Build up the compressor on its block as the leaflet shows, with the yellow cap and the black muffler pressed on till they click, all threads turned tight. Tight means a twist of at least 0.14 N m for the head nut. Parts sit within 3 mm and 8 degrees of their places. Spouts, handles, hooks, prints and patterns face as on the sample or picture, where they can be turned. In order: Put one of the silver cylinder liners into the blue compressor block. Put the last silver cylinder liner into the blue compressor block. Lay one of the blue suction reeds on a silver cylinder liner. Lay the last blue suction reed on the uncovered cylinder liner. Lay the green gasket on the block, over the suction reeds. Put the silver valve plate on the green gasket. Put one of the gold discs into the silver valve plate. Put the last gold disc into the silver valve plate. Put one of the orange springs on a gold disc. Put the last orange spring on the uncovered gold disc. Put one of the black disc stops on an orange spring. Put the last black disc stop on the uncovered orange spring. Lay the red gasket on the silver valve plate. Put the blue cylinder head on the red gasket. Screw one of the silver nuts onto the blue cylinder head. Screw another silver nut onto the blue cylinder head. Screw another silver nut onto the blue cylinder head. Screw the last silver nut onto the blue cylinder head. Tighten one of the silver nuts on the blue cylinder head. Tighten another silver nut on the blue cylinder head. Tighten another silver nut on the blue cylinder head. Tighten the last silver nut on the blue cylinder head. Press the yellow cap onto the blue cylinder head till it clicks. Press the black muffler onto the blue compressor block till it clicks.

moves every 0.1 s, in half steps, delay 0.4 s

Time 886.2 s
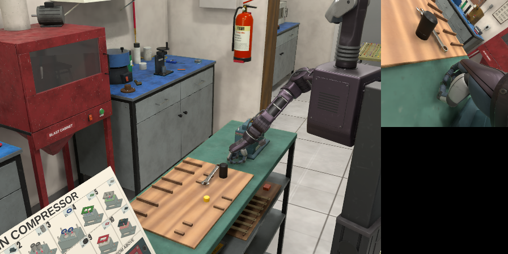C523 R548694608501600500400501496003t515527590i516549591m506537555r492534550l482533545e618609634

R504454526500538500500
R504454528500540500500
R506452528500540500500
R504452530500540500500
R504454530500540500500e502474504
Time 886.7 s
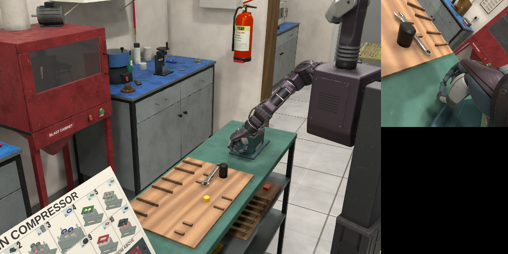C523 R549681613500600500402500520003t515527590i515549592m506537555r492535549l482534544e622602637

R504458528500538500500e502476504
R504460528502540498500
R504462528502540498500
R504466528500540500500
R506470528500540500500
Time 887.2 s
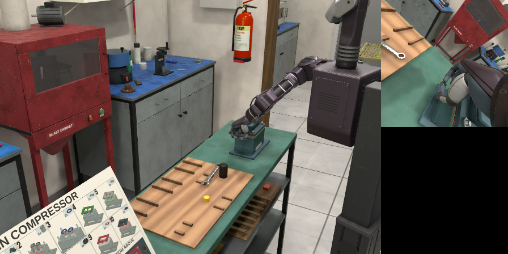C523 R550670621500600499415500552003t515527590i515549592m506537555r492535549l482534544e625597639

R506474528500540500500e490480499
R504476528500538500500e484472497
R502482526500538500500e480472495
R504490524502536498500e478472495
R503500520502528498500
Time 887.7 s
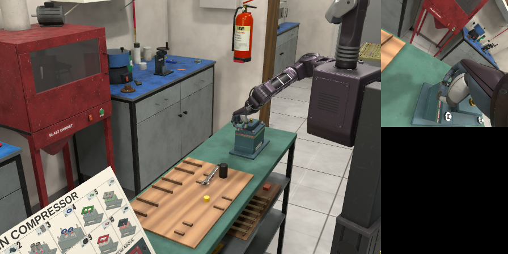C523 R552662628500600499438501578003t515527590i515549592m506537555r492535549l482534544e624594639

R501516512500516500500
R500524502500506500500
hold
R500504498
hold
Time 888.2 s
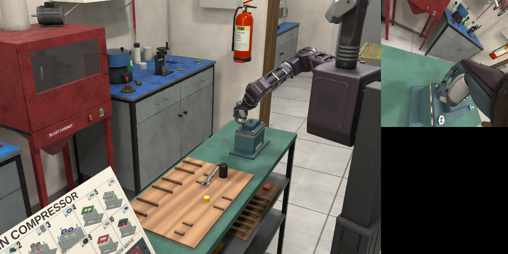C523 R552661634500600499460501592003t515527590i515549592m506537555r492535549l482534544e620590638

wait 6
R500500496
R500504496500502500500
R500510496
R500512498
R500512498e482474495
R500510498
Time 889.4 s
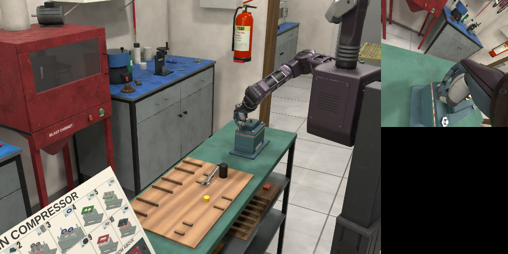C523 R553663634500600499461501592003t515527590i515549592m506537555r492535549l482534544e619592637

R498508498
hold
R500498498
hold
hold
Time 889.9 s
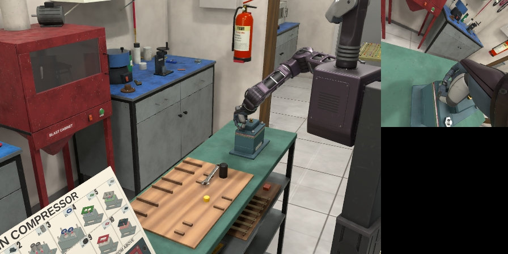C523 R552666634500600499461501592003t515527590i515548591m506537555r492535549l482534544e616589637

hold
hold
hold
hold
hold
